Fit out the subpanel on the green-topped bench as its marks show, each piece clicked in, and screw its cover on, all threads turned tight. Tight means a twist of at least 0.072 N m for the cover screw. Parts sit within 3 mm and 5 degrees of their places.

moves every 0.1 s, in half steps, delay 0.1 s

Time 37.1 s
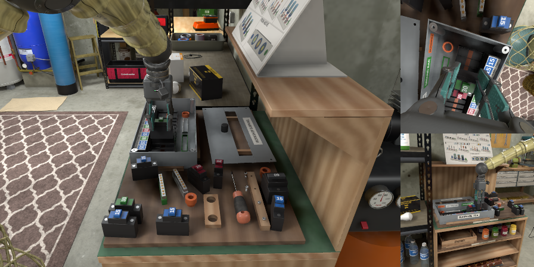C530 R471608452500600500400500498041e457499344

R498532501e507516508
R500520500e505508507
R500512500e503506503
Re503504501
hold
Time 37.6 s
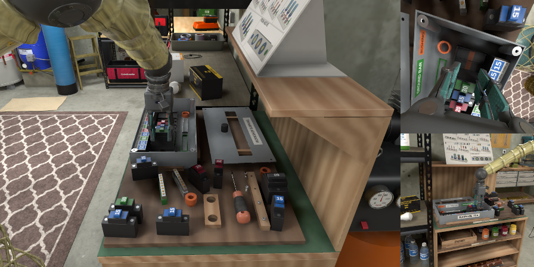C530 R471616452500600500400500498041e459503346

hold
hold
R498508501
R498516501
R498524501
R498532501
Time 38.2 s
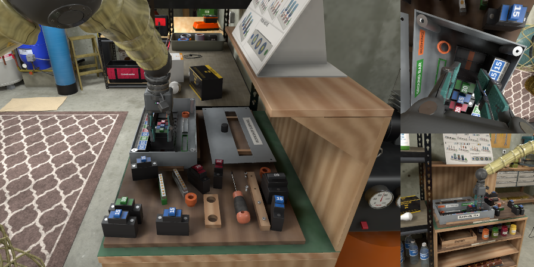C530 R471616452501600501400501498041e459503346

R497534499
R499536498
R499526498
R498516501
R497508499
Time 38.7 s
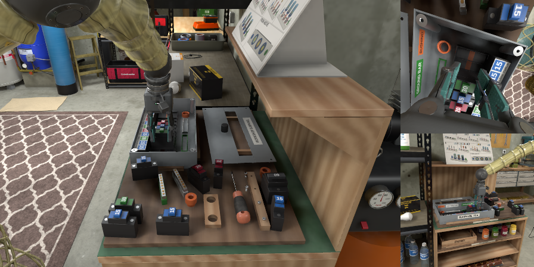C530 R471616452501600501400501498041e459503346

R497500499e503506501
R497498499
R498496501
hold
hold
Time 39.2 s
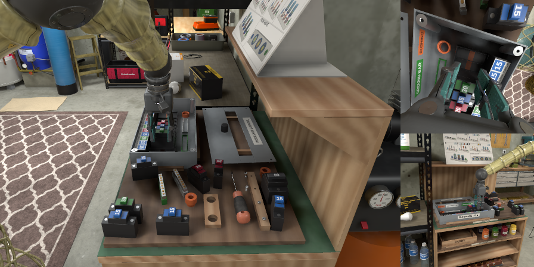C530 R471616452501600501400501498041e460503346

R498496501498498501510
R497496499498498501507
hold
hold
hold
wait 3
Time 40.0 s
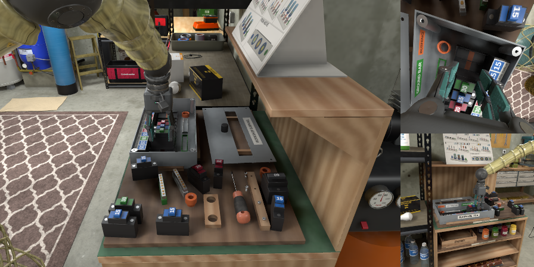C530 R471616452500600501400500497048e459503346

R501502502
hold
hold
hold
R500488500
R499478498
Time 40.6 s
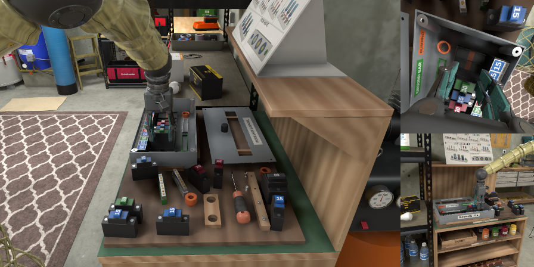C530 R471616452500600500400500497048e459503346

R501472485
R503472467500496500500
R506478440500492500500e494494434
R508486416500490500475e493502413
R509492401500490500500e489504402
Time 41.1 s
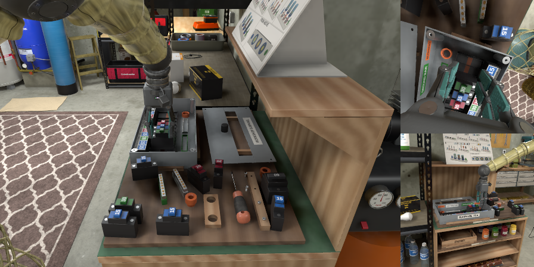C530 R472610445500600500400500494048e458500337

R511496399498490501500e485508399
R509502399498488501500e485514399
R509508401498488501500e483518404
R509518406498490501500e482524409
R508528414498490501500
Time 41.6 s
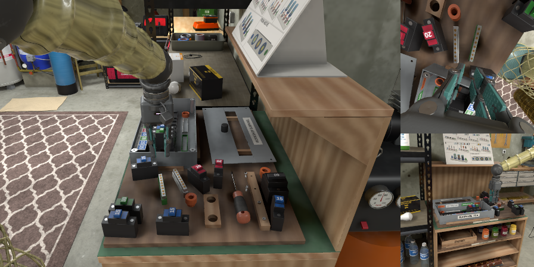C530 R475609418500600500401500484023e454503310

R505534441
R504536469500496500500
R500528489
R499516498
R498504501
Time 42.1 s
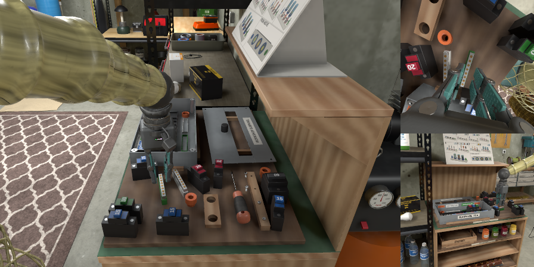C530 R477618403500600501402500478023e452509298

R498502501
hold
hold
hold
R501504502
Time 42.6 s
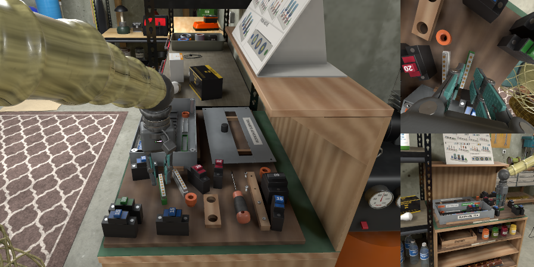C530 R477619403500600500402500479023e452509298

R503510503
R503520503497500499500
R501526502e510510511
R498526501e510514503
R498522501
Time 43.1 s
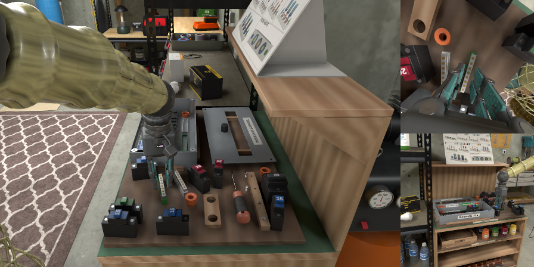C530 R477623404500600499402500479023e454510300

R498514501
R499506503
hold
R500500500500498500477
hold
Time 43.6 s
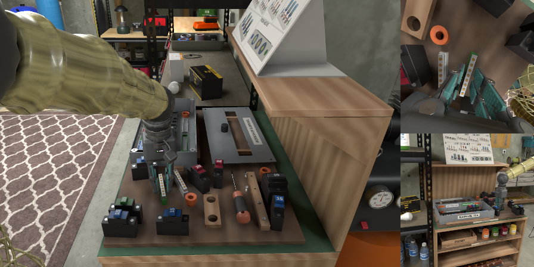C530 R477626404500600499402500478023e455512301

hold
hold
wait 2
R498494501
R498488501
R499474503
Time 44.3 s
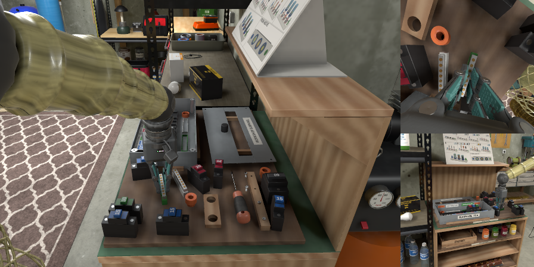C530 R477626404500600499403500478009e455512301

R500460506
R500448513500502500500e490482495
R503440520e491478503
R505438532500502500500e495476515
R509442543500504500500
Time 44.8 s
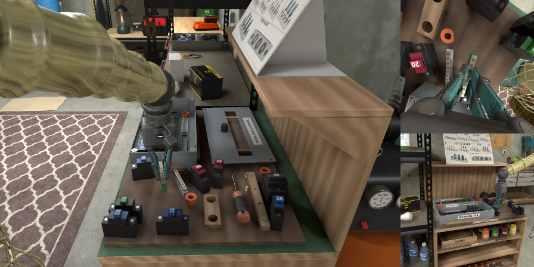C530 R478615406500600500402500479009e452507300

R512452557500506500500
R513462572500508500500
R517472589500508500500e516484581
R521480601500510500500e521492594
R521492607500510500500e521496601
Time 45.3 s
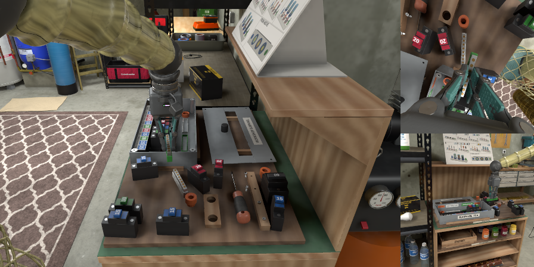C530 R481603423500600500401500484009e454501315

R519500608502510499500e518500604
R520510605502510499500e517510602
R520520599501510497500e515516596
R517530585501508497500
R514538569502506499500
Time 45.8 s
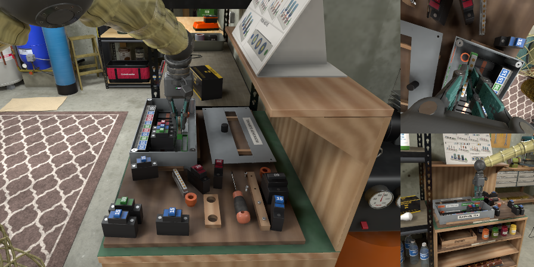C530 R487604451499600499400499494009e459502343

R509544550502504499500
R508548533502504499500
R505546520e511528524
R501540510
R501528504
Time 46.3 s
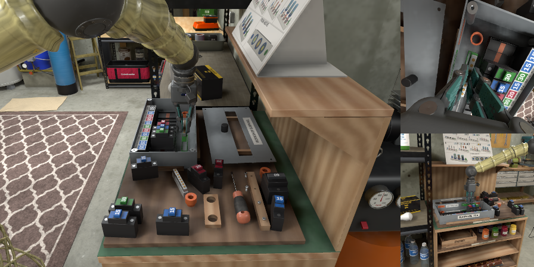C530 R489614463499600500400499498009e462509358

R501518502
hold
R498504501
hold
hold
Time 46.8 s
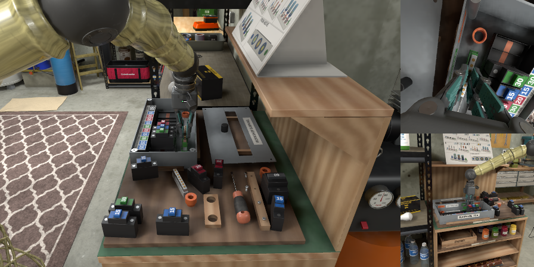C530 R490620464500600500400500498009e463511359

hold
R496502501499500498500
R496508501
R496516501
R496520501
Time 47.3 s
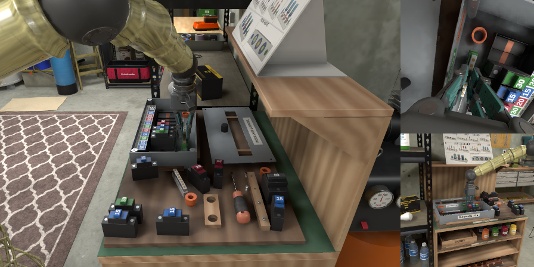C530 R489622464500600500400500498009e463511360

R498518501
R500512500
hold
hold
R498508501500500500500
R497514499e506512498
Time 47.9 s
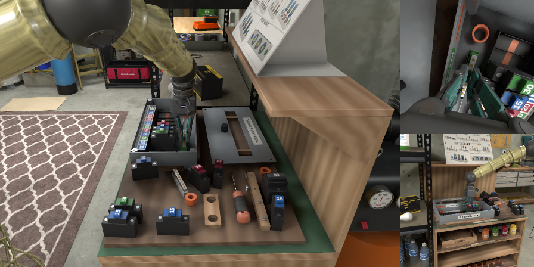C530 R489625465501600500400501498009e463512361

R497524499
R499532498
R497534499
hold
R497526499
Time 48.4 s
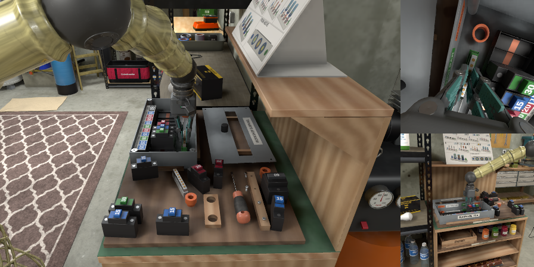C530 R489625465501600500400501497009e463513361

R499516498
R499506498
R497500499
R497496499
hold
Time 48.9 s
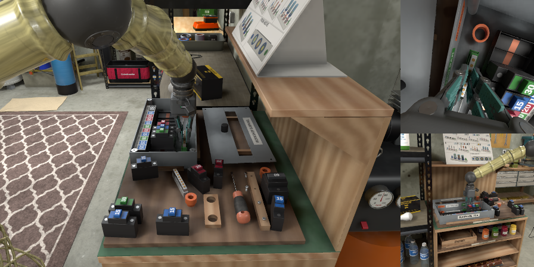C530 R489625465501600500400501497009e463513361

hold
R497496499501500502510
R497496499501500502506
hold
hold
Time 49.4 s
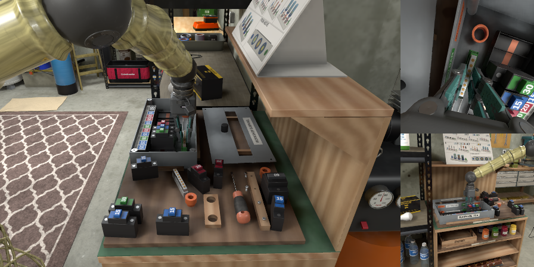C530 R489624464501600500400501497015e463512361

hold
hold
hold
R500486500
R500472500e497490491
R499452492500498500500e495482479
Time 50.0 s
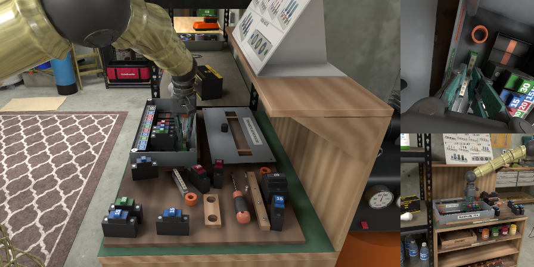C530 R489623464500600500400500497015e463512360

R500440477500494500500e492474465
R503440450500490500500e491472439
R507448423500484500525e491476416
R509464406500480500500e493486403
R508476397498478501500e491492397
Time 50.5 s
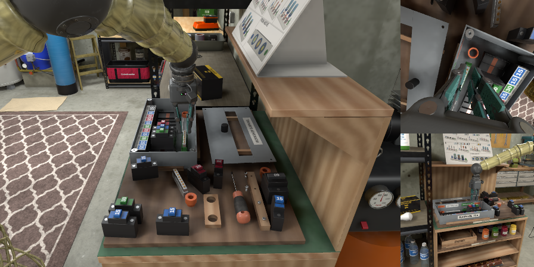C530 R490608452501600501401501488018e461506347

R507488395498476501500e491502397
R507494395498476501500e488508396
R507498395499478503500e485512399
R509500393499478503500e482512400
R509504393498476501500e480518401
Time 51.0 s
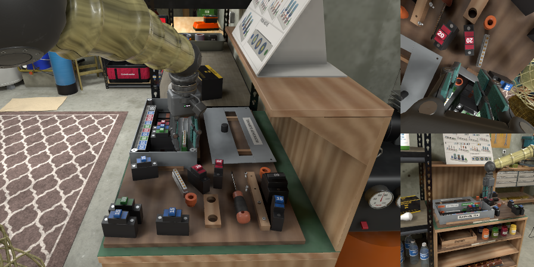C530 R492606423500600500406500467040e458506319

R508508397500476500500e478524404
R505524407498480501500e481532416
R505536420498484501500
R503546448498488501500
R503546473
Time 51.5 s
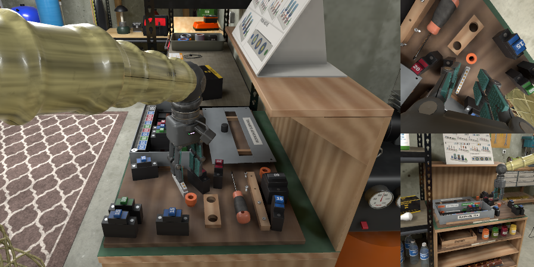C530 R494612398500600500413500450040e452513294

R499534492
R497518499500498500500
R496506501
R498502501
hold
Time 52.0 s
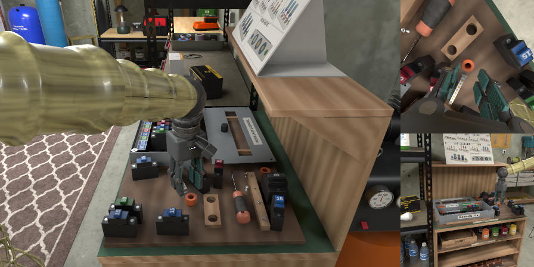C530 R494619395500600500415500448040e453517292

hold
R499500503
hold
hold
R501504502
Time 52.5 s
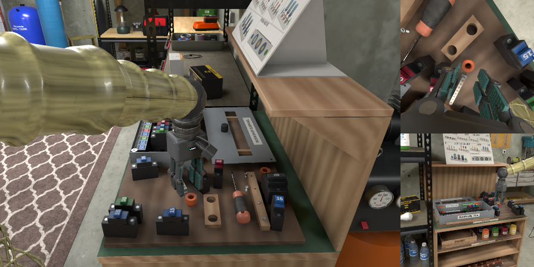C530 R494619395500600500415500448040e453517292

R501510502499500498500
R501518502e506510504
R501526502e508512506
R501526502e508512506
R498520501
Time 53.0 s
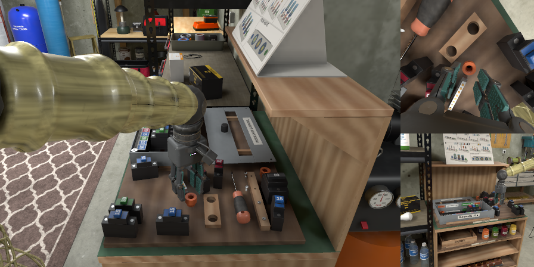C530 R495624396500600500415500448040e454518293

R498514501
R498506501
hold
hold
R501498502499500498478
hold
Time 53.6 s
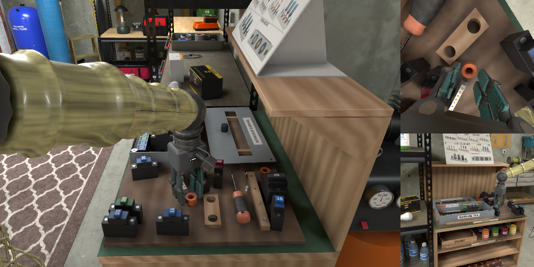C530 R495627396500600500415500448040e455519294

R498500501
R498500501
hold
hold
R498488501
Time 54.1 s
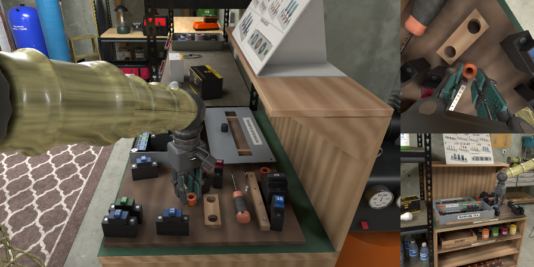C530 R495627396501600500415501448028e455519294

R499474503
R498450507500496500500
R495432517498492501500e492478501
R492424537498484501500e497476516
R490430556499476503500
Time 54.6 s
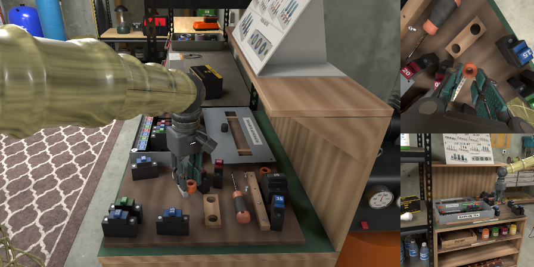C530 R494615398501600500417501444028e453516293

R487446577501466502500
R483462591500458500500
R480482598500454500500e524490579
R481496602500452500500e527502582
R480512600503452501500e528510584
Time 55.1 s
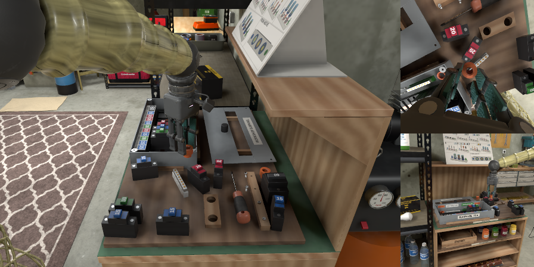C530 R490604420500600499442499418028e457509309

R483522595503456501500e525514582
R485538582503462501500e524522574
R487550566502470499500e522528562
R493554539502482499500e517528541
R497548520502492499500e511522524
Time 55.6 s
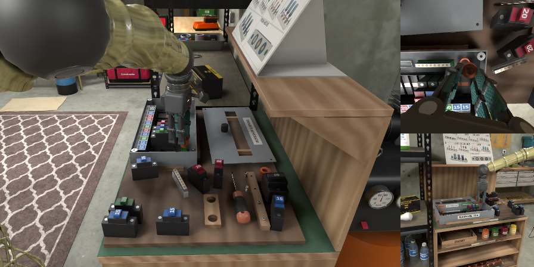C530 R486613442500600499474499403028e463514331

R496532508e508518510
R498518501e503508503
R499506498500500500500e501504497
R499502498
hold
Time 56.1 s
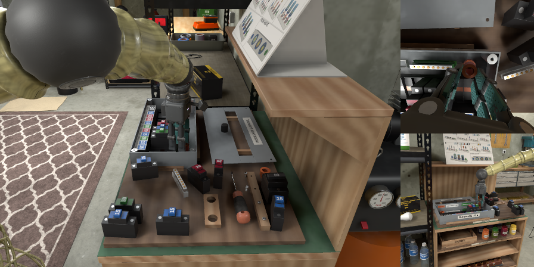C530 R486619444500600500476500403028e465517334

hold
hold
R498504501499500498500
R497510499
R498518501501500497500
R500522500
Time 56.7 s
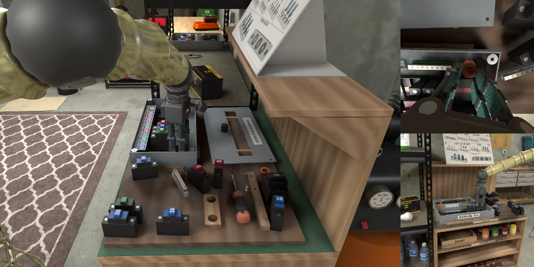C530 R486621443500600500476500403028e465518335

R500518500
R498512501
hold
hold
R500504500
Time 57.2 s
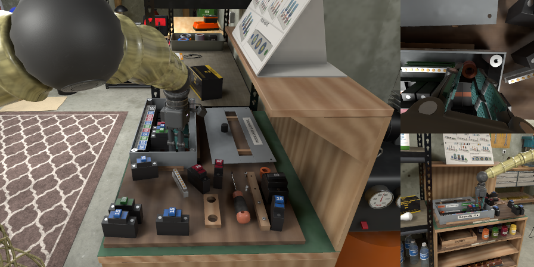C530 R486624443501600500476501403028e466519335

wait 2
R500510500
R500516500
R500524500
R500532500
R500534500
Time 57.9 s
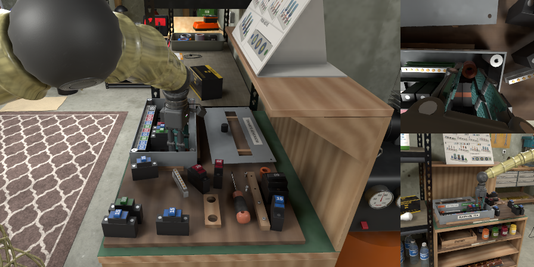C530 R486625444503600500476501403028e466518335

R499534498
R503504503502500499500
hold
hold
hold
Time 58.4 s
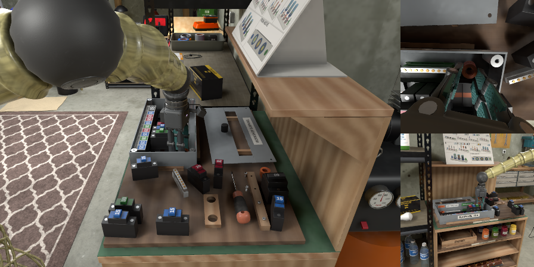C530 R486625443502600500476501403028e466518336

R503502503499500498500
hold
R505500502500500500500
R505498502501498502500
hold
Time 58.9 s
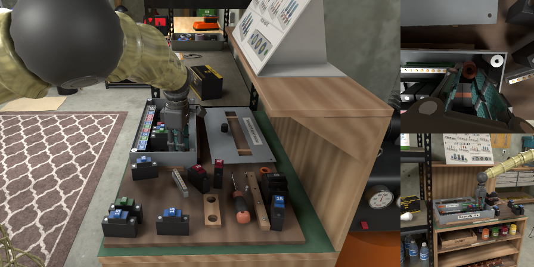C530 R486625444502600500476501403028e466518336

hold
hold
R503498503499500498510
R503498503499500498507
R503498501
hold
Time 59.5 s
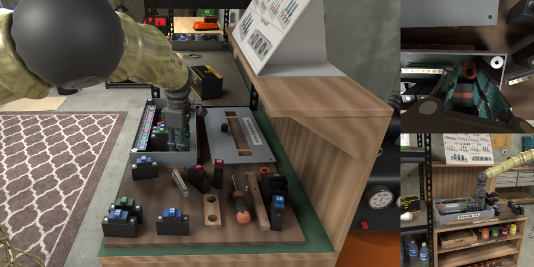C530 R487624444502600500476500403036e466518336

hold
hold
R498488501
R500472500500498500500
R502450493500494500500e493484479
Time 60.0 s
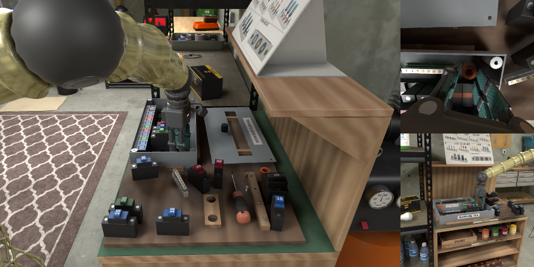C530 R487624444502600500476500403036e465517336

R506436481500486500500e489482464
R514440457500470500500e488488443
R523456434501454502516e488500426
R529474420499444503500e490514417
R529488413498438501500e490524417
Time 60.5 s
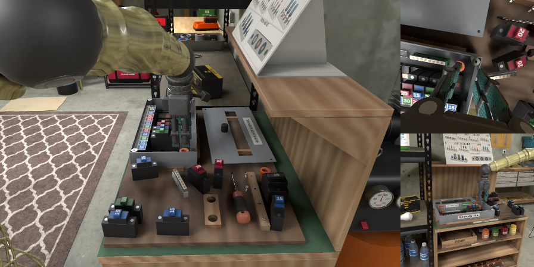C530 R490610435502600501498501400036e463514323

R529498413498436501500
R528504418501440502500
R524510430500450500500
R517512447498462501500
R509512471498476501500e496516476
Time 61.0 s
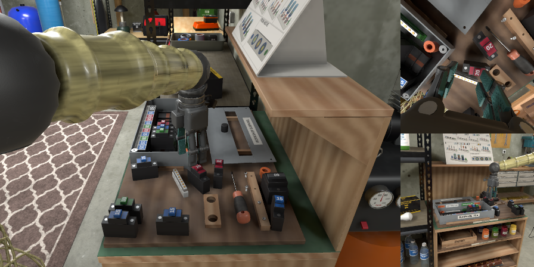C530 R498609412501600501550501414052e459521302

R502512489e500516487
R499508498500496500500
hold
hold
hold
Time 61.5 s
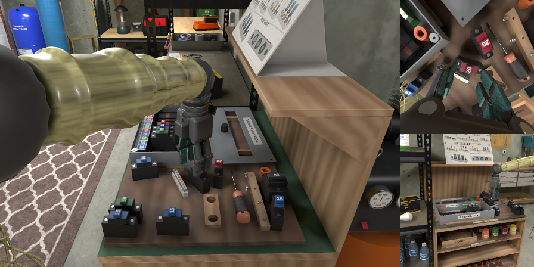C530 R499612408500600501560501420052e459524299

hold
R496508501499500498500
R496516499
R496524499
R498528501
R498524501
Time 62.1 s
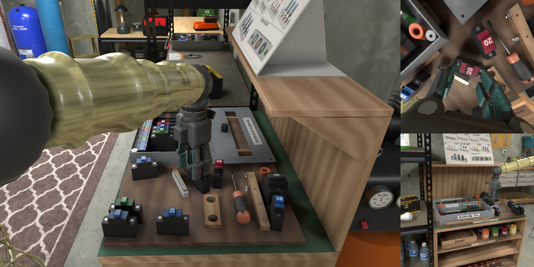C530 R498616408501600501560500420052e459524299

R500514500
hold
R498500501
R498498501497500499478
hold
